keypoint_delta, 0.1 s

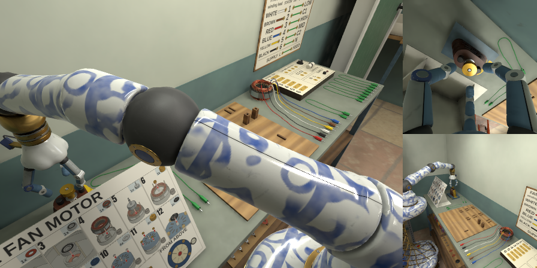R -340 463 348, 0 100 -2, 66 1 75, 57, tips 0 -37 146, 31 18 147, -31 18 147. Base. Camera 632, 0 65 76, 100 0 0

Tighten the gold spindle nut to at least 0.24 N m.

R508457501489499488511499513t500492500i508505500m492504500 B500500500
